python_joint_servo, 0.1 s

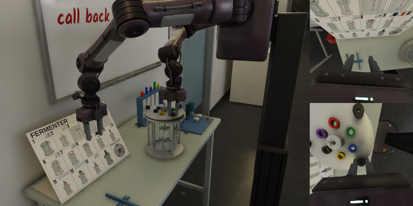R joints 74 6 -109 98 -72 -19 84, 325 33 240, 1 0 -100, -99 -13 0, 22. L joints 88 43 -124 71 -55 9 -76, 537 350 239, 0 0 -100, -29 -96 0, 44. Torso joints 940. Base. Camera -51 1050 691, 39 -85 -34, -91 -41 -2
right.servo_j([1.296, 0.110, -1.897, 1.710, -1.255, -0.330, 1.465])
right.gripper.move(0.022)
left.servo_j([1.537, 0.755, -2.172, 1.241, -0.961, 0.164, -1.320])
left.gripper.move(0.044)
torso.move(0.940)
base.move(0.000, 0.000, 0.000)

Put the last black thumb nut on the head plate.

right.servo_j([1.287, 0.118, -1.891, 1.719, -1.258, -0.344, 1.892])
right.gripper.move(0.000)
left.servo_j([1.537, 0.756, -2.172, 1.244, -0.960, 0.161, -1.318])
base.move(0.000, 0.000, -0.001)
